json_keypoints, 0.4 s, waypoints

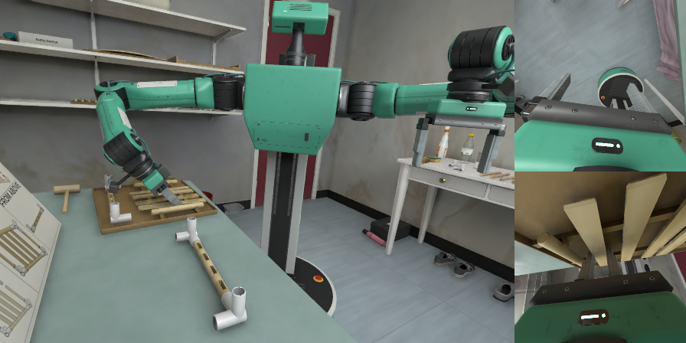R 405 -290 25, -41 48 -77, -76 -65 0, 23. L 523 354 236, 0 0 -100, 0 -100 0, 110. Base. Camera 1106 66 327, -96 -16 -25, -18 98 7
{"right": {"points": [454.7, -347.7, 117.7, 421.7, -276.0, 24.8, 388.8, -303.8, 25.0]}, "left": {"points": [523.2, 354.6, 355.9, 523.0, 289.4, 235.9, 523.0, 419.4, 235.8]}, "base": [0.0, 0.0, 0.000]}

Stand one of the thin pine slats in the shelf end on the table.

{"right": {"points": [466.2, -326.8, 161.6, 434.9, -265.2, 62.1, 410.2, -286.0, 62.3]}, "left": {"points": [523.0, 354.5, 356.0, 522.9, 289.3, 236.0, 522.8, 419.3, 235.9]}}
